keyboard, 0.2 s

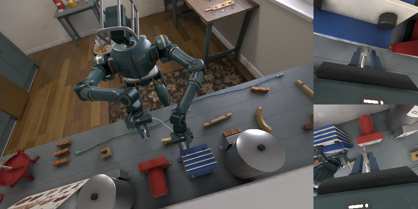R -168 603 247, 10 90 -41, -97 0 -22, 19. L 7 810 238, 10 91 -41, -97 0 -24, 29. Base. Camera 880, -15 82 56, 98 19 0

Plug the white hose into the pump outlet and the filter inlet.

R> d7 f39 s7 x19 L> d3 r22 w8
